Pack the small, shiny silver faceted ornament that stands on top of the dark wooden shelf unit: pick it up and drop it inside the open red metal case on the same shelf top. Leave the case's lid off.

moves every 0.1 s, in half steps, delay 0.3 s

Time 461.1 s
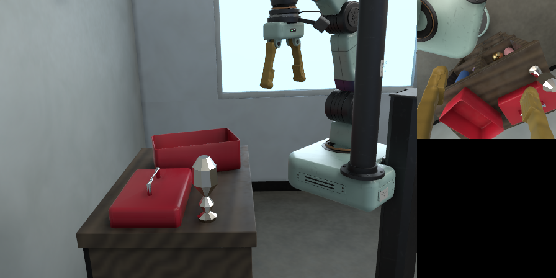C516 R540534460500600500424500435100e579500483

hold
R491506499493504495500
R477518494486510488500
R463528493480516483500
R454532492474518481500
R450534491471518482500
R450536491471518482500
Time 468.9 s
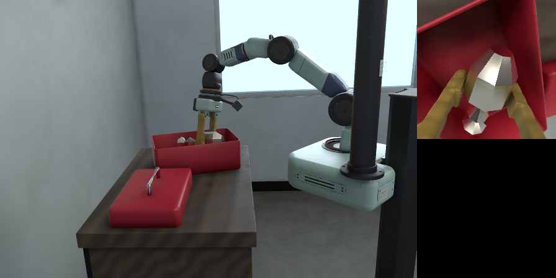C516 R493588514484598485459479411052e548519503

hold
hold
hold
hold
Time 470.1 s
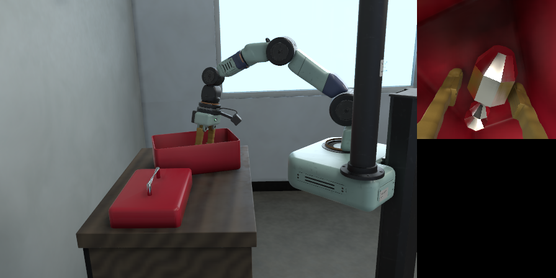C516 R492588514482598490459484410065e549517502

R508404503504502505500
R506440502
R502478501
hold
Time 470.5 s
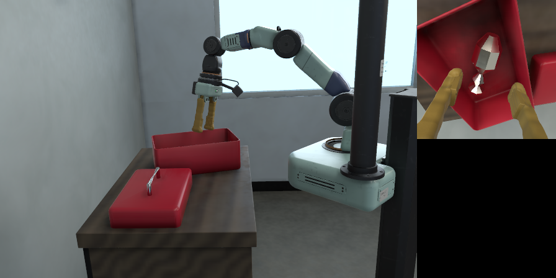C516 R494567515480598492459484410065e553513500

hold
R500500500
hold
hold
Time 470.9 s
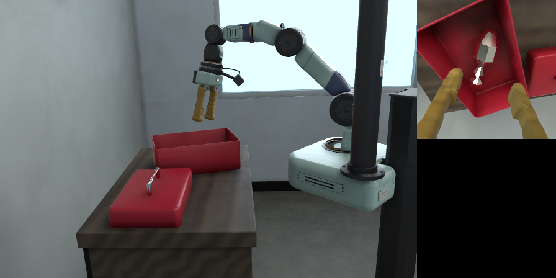C516 R494564515480598492458484411065e553513500

hold
hold
hold
hold
hold
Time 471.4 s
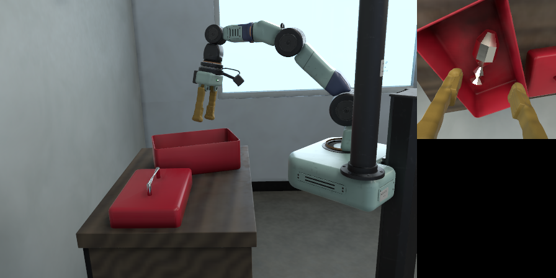C516 R494564515480598492458484411065e553513500

hold
hold
hold
hold
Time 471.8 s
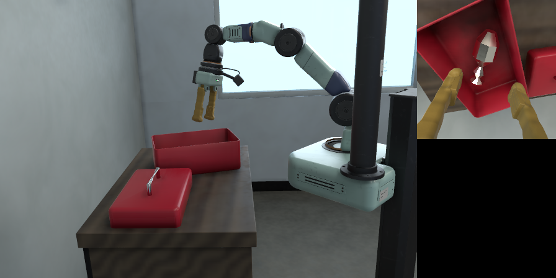C516 R494564515480598492458484411065e553513500

hold
hold
hold
hold
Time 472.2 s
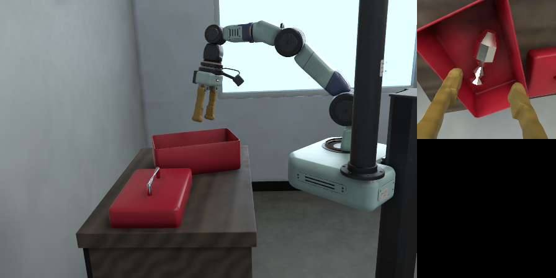C516 R494564515480598492458484411065e553513500

done
